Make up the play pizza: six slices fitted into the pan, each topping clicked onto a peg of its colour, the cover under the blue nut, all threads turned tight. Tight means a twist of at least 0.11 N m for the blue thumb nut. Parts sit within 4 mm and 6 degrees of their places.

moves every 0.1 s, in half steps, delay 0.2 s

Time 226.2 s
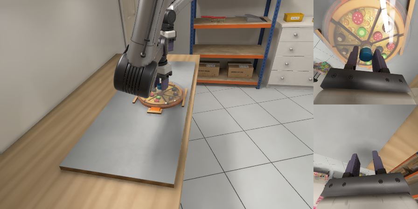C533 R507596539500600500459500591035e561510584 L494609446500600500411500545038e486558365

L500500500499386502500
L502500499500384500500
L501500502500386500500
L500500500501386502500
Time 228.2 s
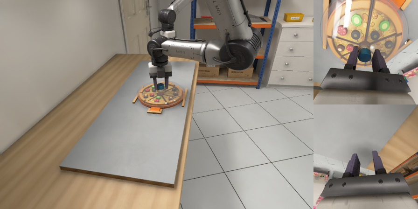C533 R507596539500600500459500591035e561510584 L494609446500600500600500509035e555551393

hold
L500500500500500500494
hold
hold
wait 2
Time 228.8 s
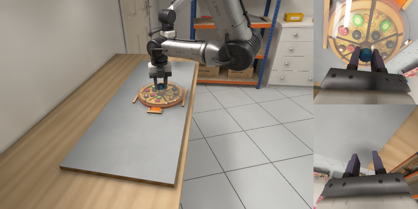C533 R507596539500600500459500591035e561510584 L494609446500600500600500510031e555552393

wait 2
L500500500500534500500
L500500500500568500500e454524448
L498500499500592500500
L498500501500606500500
L500502500500612500500e413528433
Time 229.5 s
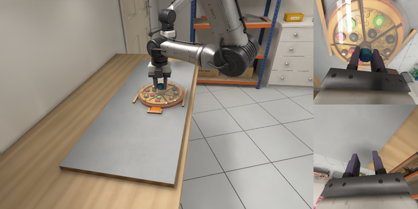C533 R507596539500600500459500591035e561510584 L493609446500600500595500468031e547556385

L500502500500614500500
L500502500500614500500
L500502500500614500500e402512455
L500502500500614500500
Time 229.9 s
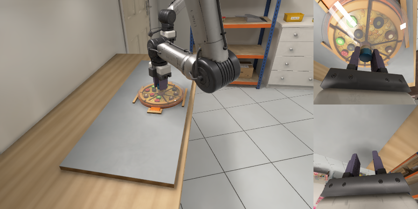C533 R507596539500600500459500591035e561510584 L494609446500600500540500408031e528561372

L498502501500614500500
L500502500500614500500
L500502500498614501500e400494484
L500502500498612501500
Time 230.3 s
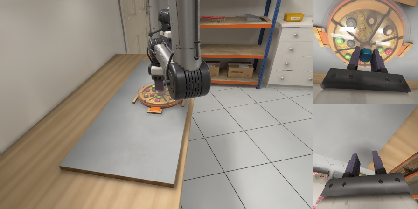C533 R507596539500600500459500591035e561510584 L494609446500600501457500410031e508561365

L498502501498612501500
L498502501498614501500
L500502500498614501500
L500502500500614500500
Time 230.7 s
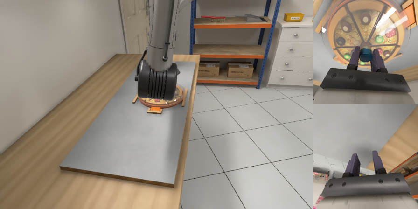C533 R507596539500600500459500591035e561510584 L494609446500600500404500471031e488559364

L500502500500612500500e416476517
L501502502500612500500
L501502502500614500500
L501502502500614500500
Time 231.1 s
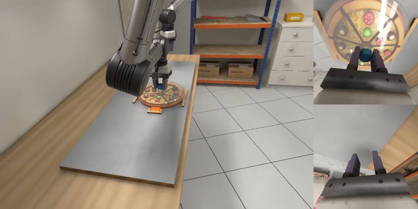C533 R507596539500600500459500591035e561510584 L493609446500600500415500552031e471554368

L501502502500612500500
L500502500500612500500
L502502499500612500500
L502502499500614500500
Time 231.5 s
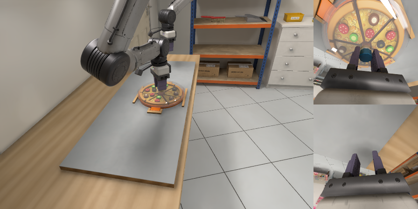C533 R507596539500600500459500591035e561510584 L493609446500600500482500598031e456547375

L502502499500614500500e438454559
L502502499500614500500
L502502499500612500500
L502502499500612500500e462460556
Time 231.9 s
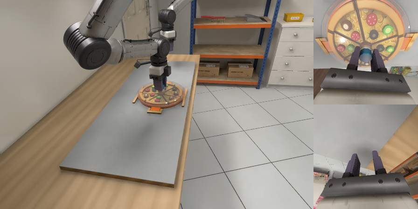C533 R506596539500600500459500591035e561510584 L493609446500600500562500578031e443537388

L500502500500612500500e481480530
L500502500500614500500e496494507
L500502500500612500500e491486519
L502502499500600500500
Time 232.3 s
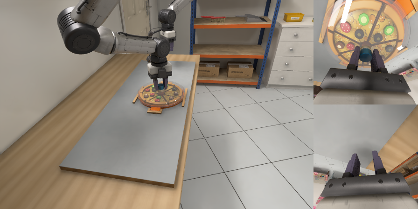C533 R507596539500600500459500591035e561510584 L493609446500600500600500506031e438532395

L500502500500582500500
L500502500500548500500
hold
hold
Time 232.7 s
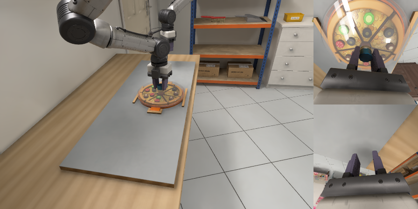C533 R507596539500600500459500591035e561510584 L493609446500600500588500452032e435527403

hold
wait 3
L500502500500526500500
L501502502500552500500
L502502501500562500500
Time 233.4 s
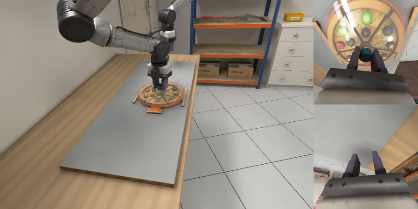C533 R507596539500600500459500591035e561510584 L493609446500600500586500449031e434526404

L501502502500558500500e495476541
L500502500500538500500
hold
hold
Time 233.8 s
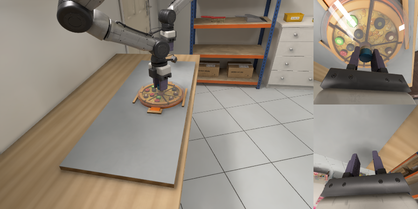C533 R507596539500600500459500591035e561510584 L493610446500600500557500418031e432520413

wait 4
L502500501500502500513
hold
hold
hold
L501500502
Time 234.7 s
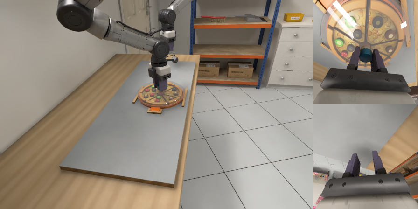C533 R507596539500600500459500591035e561510584 L493610446499600500556500417039e433520414

hold
L500492500502500499516
L500478500
L498454494
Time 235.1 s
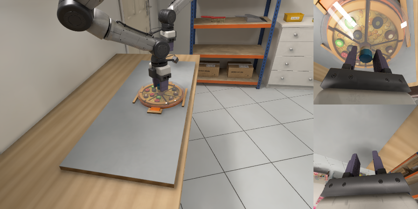C533 R507596539500600500459500591035e561510584 L494609446500600500555500417053e432519414

L495428483
L490420463
L483428440e464452452
L482446436e470462446
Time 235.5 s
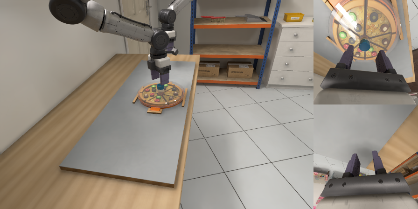C533 R507596539500600500459500591035e561510584 L492596442500600501555501417060e427511412

L488466449e480474458
L494484472e490486478
Le495494491
hold
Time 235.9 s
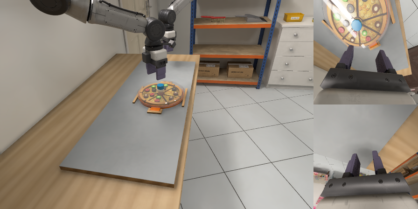C533 R507596538500600500459500591035e561510584 L490587432500600501555501417060e422505403

L500500500
hold
hold
hold
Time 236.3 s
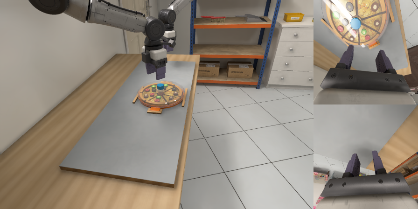C533 R507596539500600500459500591035e561510584 L489587432500600500555501417060e422505403

hold
hold
hold
hold
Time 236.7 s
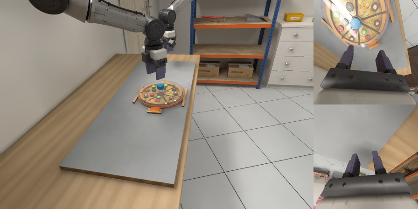C533 R507596539500600500459500591035e561510584 L489587432500600500555500417060e422505403

hold
hold
hold
hold
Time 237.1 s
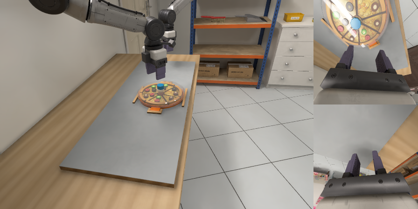C533 R507596539500600500459500591035e561510584 L489587432500600500555500417060e422505403

done
